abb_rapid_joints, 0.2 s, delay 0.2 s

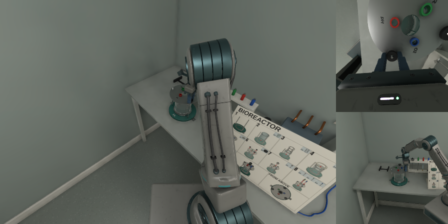R joints -18 34 -22 94 15 56 114, 601 21 181, 0 0 -100, 83 -56 0, 28. Torso joints 574. Base. Camera 3 151 734, 67 0 -74, 1 -100 0
MoveAbsJ [-17.9,33.6,-22.1,93.6,14.8,55.5,114.5], vmax, fine, tool0;
g_MoveTo 28.1;
Set_torso [574.2];
Set_base [0.0,0.0,0.0];

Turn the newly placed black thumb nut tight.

MoveAbsJ [-25.0,35.5,-32.7,93.3,21.5,57.4,152.7], vmax, fine, tool0;
g_MoveTo 20.2;
